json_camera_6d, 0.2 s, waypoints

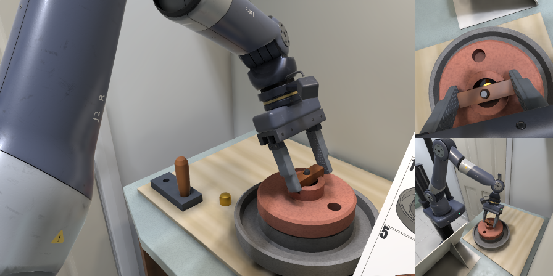R 165 60 638, 35 94 6, -78 33 -53, 67. Base. Camera 486, -7 -89 -45
{"arm": {"position": [0.165, 0.060, 0.638], "rotation": [0.519, -0.136, -0.844, -0.781, 0.326, -0.533], "gripper": 0.067}, "base": [0.000, 0.000, 0.000]}

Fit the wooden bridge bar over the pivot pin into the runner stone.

{"arm": {"position": [0.165, 0.062, 0.639], "rotation": [0.519, -0.136, -0.844, -0.781, 0.326, -0.533], "gripper": 0.058}, "base": [0.000, 0.000, 0.000]}
